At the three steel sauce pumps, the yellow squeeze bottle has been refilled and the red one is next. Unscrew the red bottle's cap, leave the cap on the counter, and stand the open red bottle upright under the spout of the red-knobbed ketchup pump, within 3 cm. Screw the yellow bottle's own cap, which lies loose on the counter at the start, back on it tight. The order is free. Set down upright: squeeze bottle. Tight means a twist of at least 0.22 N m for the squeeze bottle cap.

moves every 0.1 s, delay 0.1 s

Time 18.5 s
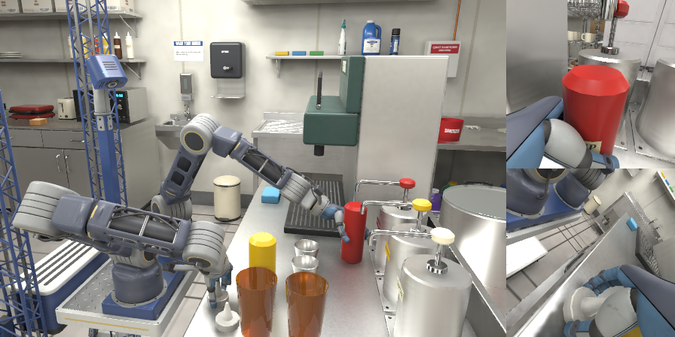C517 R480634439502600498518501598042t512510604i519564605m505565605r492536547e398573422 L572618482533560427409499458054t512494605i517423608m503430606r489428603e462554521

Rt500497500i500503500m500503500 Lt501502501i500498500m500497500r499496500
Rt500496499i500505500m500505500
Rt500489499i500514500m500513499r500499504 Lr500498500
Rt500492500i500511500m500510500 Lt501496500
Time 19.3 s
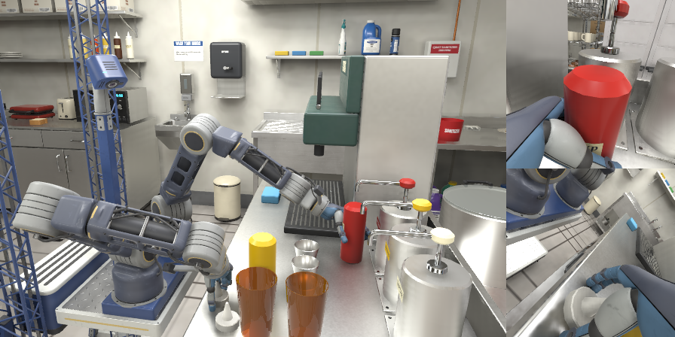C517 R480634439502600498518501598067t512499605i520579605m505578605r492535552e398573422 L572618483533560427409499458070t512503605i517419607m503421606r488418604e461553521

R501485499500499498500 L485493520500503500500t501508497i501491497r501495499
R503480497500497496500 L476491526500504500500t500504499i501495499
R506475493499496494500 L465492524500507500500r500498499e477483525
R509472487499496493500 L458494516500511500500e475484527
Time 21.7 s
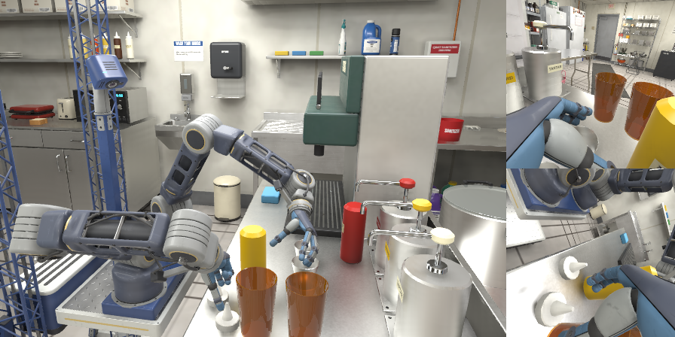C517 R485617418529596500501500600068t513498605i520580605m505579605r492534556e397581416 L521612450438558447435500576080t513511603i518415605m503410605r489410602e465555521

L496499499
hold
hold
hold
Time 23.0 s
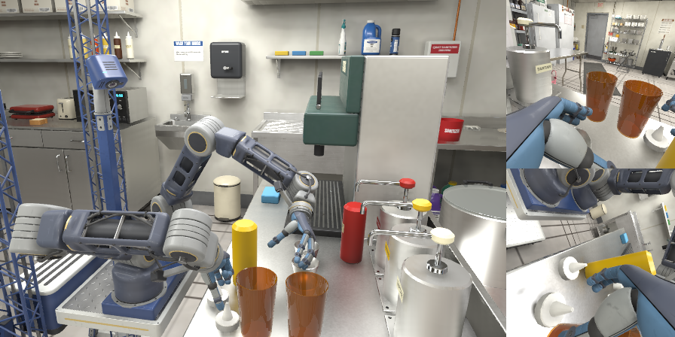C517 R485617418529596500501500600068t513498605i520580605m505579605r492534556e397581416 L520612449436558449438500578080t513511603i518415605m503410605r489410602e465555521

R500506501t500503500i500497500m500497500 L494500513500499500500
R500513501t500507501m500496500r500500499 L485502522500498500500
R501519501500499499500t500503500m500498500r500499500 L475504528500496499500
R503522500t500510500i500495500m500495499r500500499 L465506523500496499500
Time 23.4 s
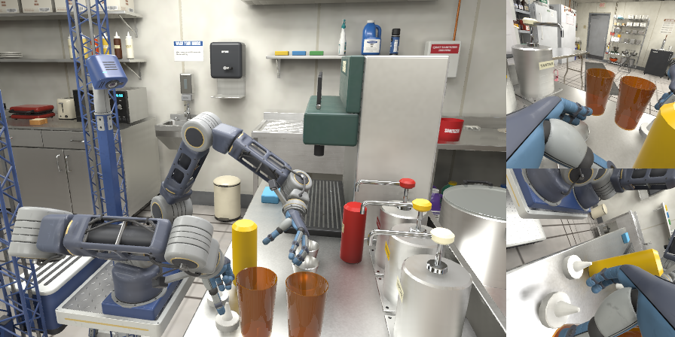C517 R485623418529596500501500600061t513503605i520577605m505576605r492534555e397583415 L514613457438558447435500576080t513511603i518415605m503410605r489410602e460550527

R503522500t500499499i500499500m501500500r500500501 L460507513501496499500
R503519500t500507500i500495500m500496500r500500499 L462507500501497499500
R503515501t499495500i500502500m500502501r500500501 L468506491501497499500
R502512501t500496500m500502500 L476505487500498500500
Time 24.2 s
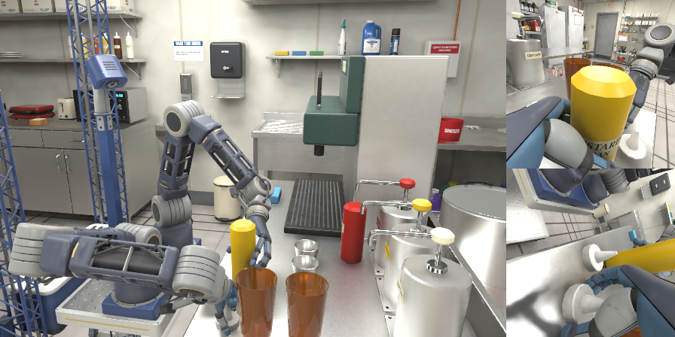C517 R487634418530595500500500600051t513508605i520572605m505571605r492534555e398589412 L494618454443560444430500572076t513506604i518419607m503415605r489416602e448544534

Rt500498500i500501500m500501500 L498500499500499500500t500494500m500505500r500506500
Ri500501500r500500501 Lt500495500m500505500r500506500
Rt500499500i500495500m500495500 Lt500494500m500505500r500506500
Rt500499500i500496500m500495500 Lt500494500m500505500r500506500
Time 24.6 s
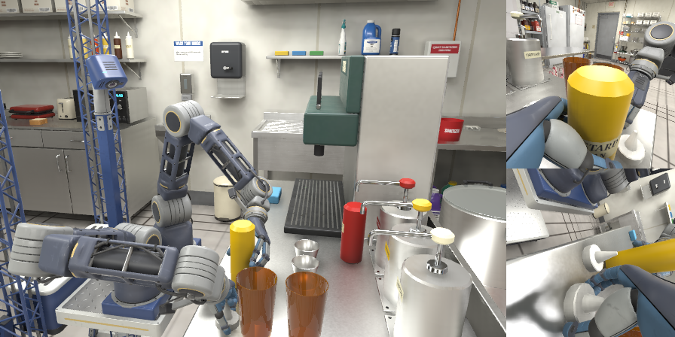C517 R487634418530595500501500600051t513508605i520572606m505572605r492534555e398589412 L494618453443560444430500571068t513500604i518417606m503420605r489422602e447544533

Ri500496500 Lt500494500i500496499m500505500r500506500
Ri500495500m500495500 Lt499500500m500505500r500506500
Lm500505500r500501500
Ri500495500m500498500 Lm500505500
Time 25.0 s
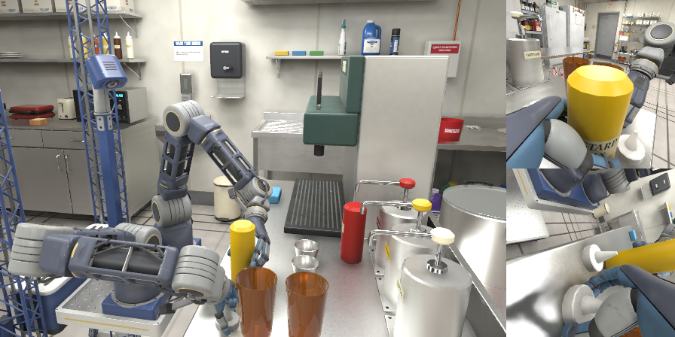C517 R487634418530595500501500600047t513506605i520566606m505565605r492534556e398589412 L494618453443560443430500571065t513498604i518413605m503427605r489428602e447544533

Rt500508500i500498500m500498500r500500499 Lt500499500m500502500
Rt501523497i499492498m500493498r500500498 Lt501485500i500507502m500503500r500497500
Rt503535493i499486497m500487496r500500497 Lt502472497i500514503m500506499
Rt503535491i498483496m500485495 Lt502462493i499520503m500510498
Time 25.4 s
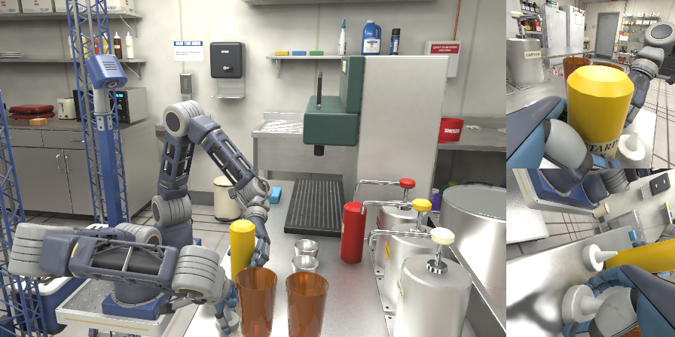C517 R487634418530595500501500600043t512509605i520566605m505564605r492534554e398589412 L494618453443560444430500571059t513494605i518419607m503426605r489425602e447544533

Rt503535490i498480495m500482494r500500498 Lt502466494m500513498r500503500
R499495501500499500500r500500498 Lt501466492i500513501m501517497r501506500
R498490501500497500500r500500498
R497482503499495500500r500500498e503491504
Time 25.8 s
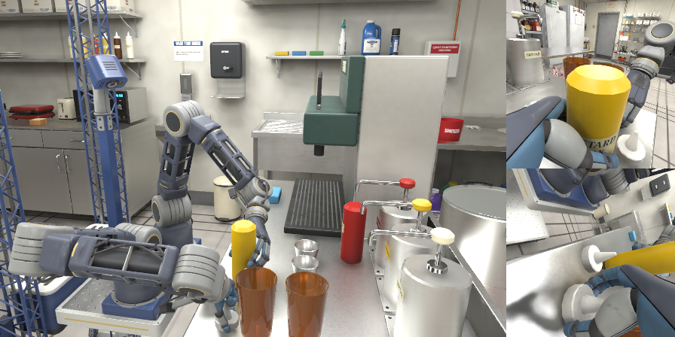C517 R487632418530596501499500600042t512510605i521565605m506564605r492534551e398588412 L494618453443560444430500571053t513491605i517425607m503427605r490426602e447544533

R496475506499493500500e505488506 Lr500505500
R496466511500490500500r500500498e507487506
R496459516500489500500e509486507
R498456518500488500500e512484507
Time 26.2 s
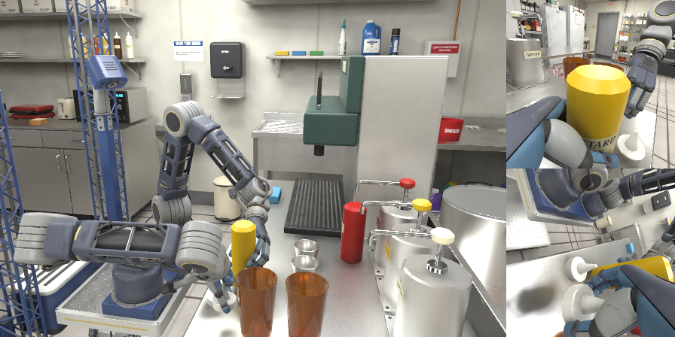C517 R486619423529595504485500599042t512510604i521565605m506564605r492534549e401582415 L494618453443560444430500571052t513491605i517425607m504427605r489427602e447544533

R501456519500487500500t504535490r500501498e517484507
R503456519500487500500e521484507
R505457520500486500500e524486508
R508459523500486500500
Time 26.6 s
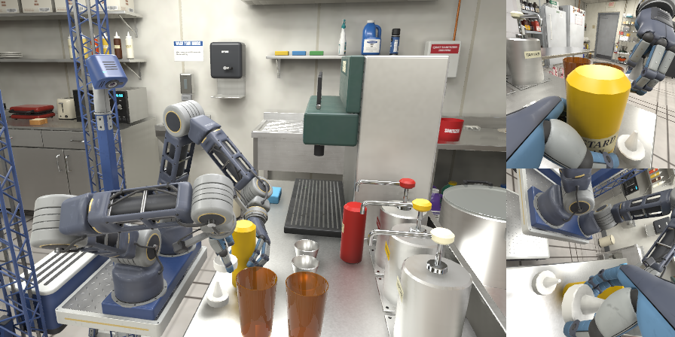C517 R487600431528595510466501594042t513510605i521565605m506564605r492535548e409576418 L494618453443560444430500571052t513491605i517425607m504427605r489427602e447544533

R510464526500485500500r500501499
R512472531500485500500
R514482535500485500500
R513492536500487500500
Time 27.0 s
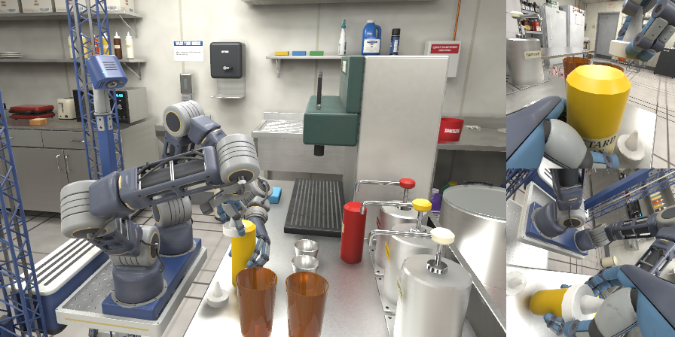C517 R492588444525595516446501584042t513510605i521565605m506564605r492536547e422571422 L494618453443560444430500571052t513492605i517425607m504427605r489427602e447544533

R510500534500489500500
R506504525500493500500 Lt500466491i501509500
R503503516500496500500
R501501508
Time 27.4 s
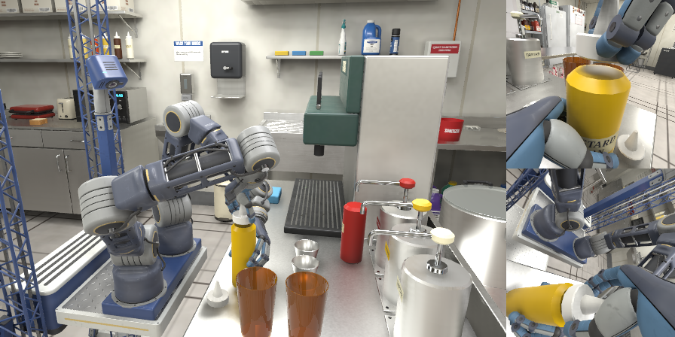C517 R495589454523596518437501578042t513510605i521565605m506564605r492536547e427571423 L494618453443560444430500571052t513491605i517426607m504427605r489426602e447544533

hold
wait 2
R499500500
R498501499
R498502499
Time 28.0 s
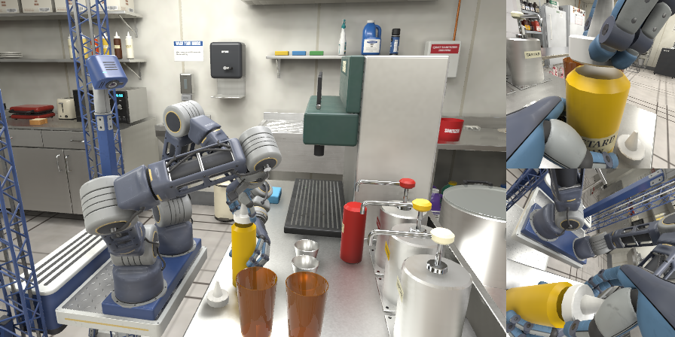C517 R496589455523596518436501577042t513510605i521565605m506564605r492536547e428571423 L494618453443560444430500571051t513491605i518427607m504427605r489426602e447544533

R498503500
R499503501
R499503501
R499502500
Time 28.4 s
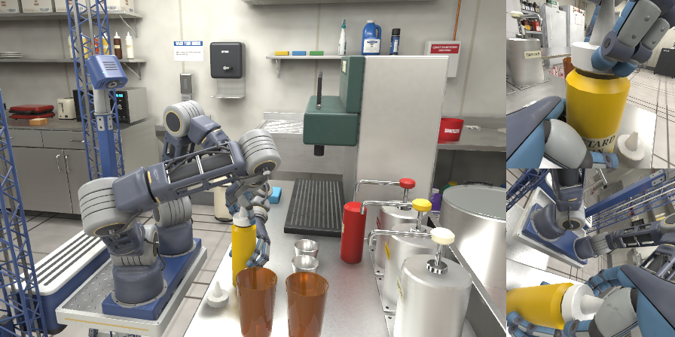C517 R495591455523596518436500577042t513510605i521565605m506564605r492536547e428571422 L494618453443560444430500571051t513491605i518427607m504426605r489426602e447544533

R499502500
R499502500500504500500
R499502500500509500500 L499498501500499500500
R499502501500517500500e480491505 L499498501500497500500
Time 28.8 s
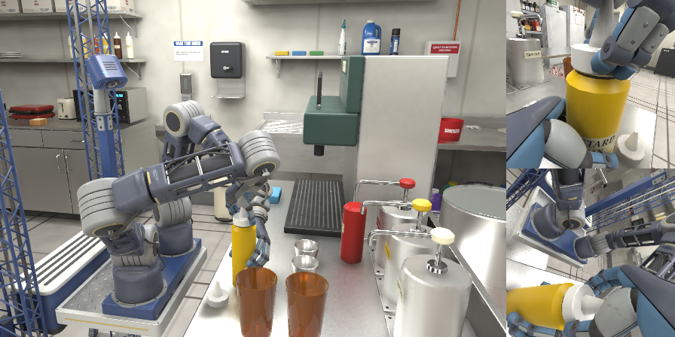C517 R495591455524595518439500579042t512510604i521565605m506564605r492536547e426571423 L494618453443560443430500571051t513491604i518427607m504426605r489426602e447544534

R499501501500526500500 L499499501500496499500t500467492i500506501m500517497
R499501501500536500500 L499499501500494499500
R499502501500543500500t506536490r500501500 L499499501500493500500
R499502502500548500500 L498499501499492500500
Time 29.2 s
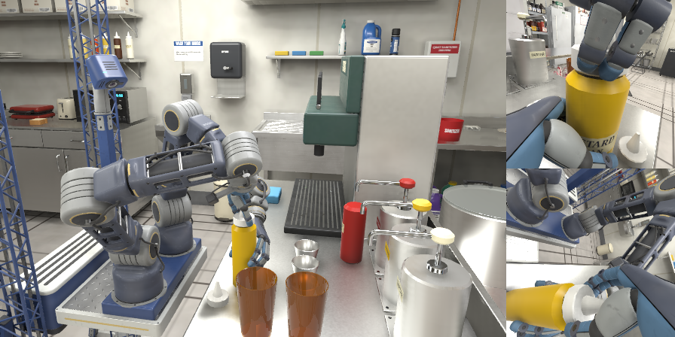C517 R495591455529596507477500597042t511510604i521565605m506564605r492536547e410564429 L494618453447560440425500566052t512491605i518425607m503426605r489426602e445543535

R500501502500550500500 L498499501499492499500
R500501501500551500500 L499499500500492499500
R500502501500551500500 L499499500500492500500
R499502501500550500500 L499499501500491500500
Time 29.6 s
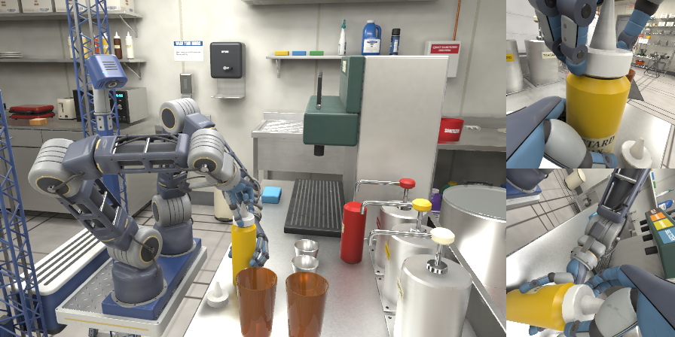C517 R496591455526596486548500588042t512510604i521565605m506564605r492537547e392552450 L494618453455560434418500557052t512491604i518425607m503426605r489426602e443542538

R500502501500548500500t507536490i497481496m499483494 L499499501500492500500
R500502501500546500500 L499499501500492500500
R500502501500545500500 L499499500500492500500
R500502501500545500500 L499499500500493500500t502467492
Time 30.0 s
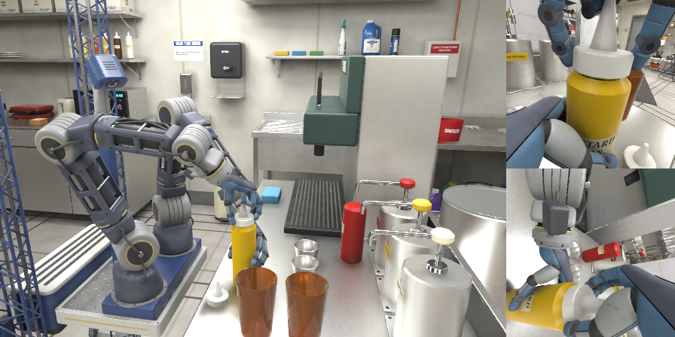C517 R496591455513596474590500544042t513510605i520565605m505563605r492537547e388545471 L494618453461559429412500548052t512491604i518425607m503426605r489426602e441542539

R500502501501546501500 L499499500500493500500
R500502501501546501500e520494536 L499499500500492500500
R500502500500547500500 L498499500500492500500
R500502500500547500500t503536490 L498499500500492500500
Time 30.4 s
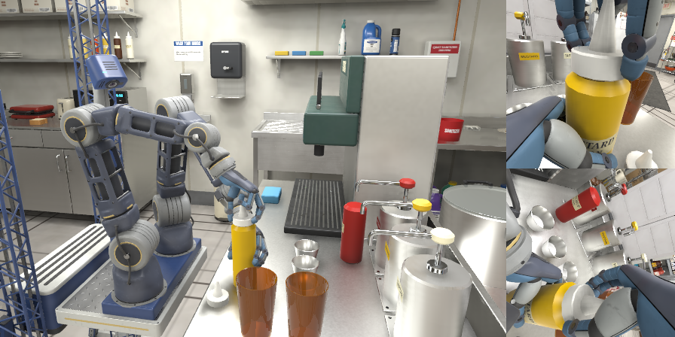C517 R495591454492596473596500471042t514510605i519565605m504563605r492537547e396541493 L494618453471559425407500537052t511491604i518425607m504426605r489426602e438541542

R500502500500549500500 L499499500500492500500
R500502500500551500500 L499499500500492500500
R500502499500551500500 L499499500500492499500t503467492
R499502499500550500500 L499499500500492499500
